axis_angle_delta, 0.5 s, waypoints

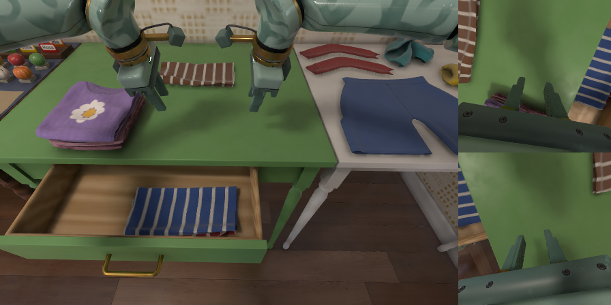R 634 -57 900, 23 12 -97, 97 0 23, 34. L 635 157 901, 24 -13 -96, -97 -1 -24, 34. Base. Head 0 50. Camera 223 0 1198, 64 0 -77, 0 -100 0

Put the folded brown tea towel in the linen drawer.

right position: 10.4 -1.7 -2.5; rotation: 0.01 -0.99 -0.11 3.3
left position: 11.3 -1.9 -2.4; rotation: -0.04 -0.99 0.13 3.4
base: 0.1 0.1 0.0
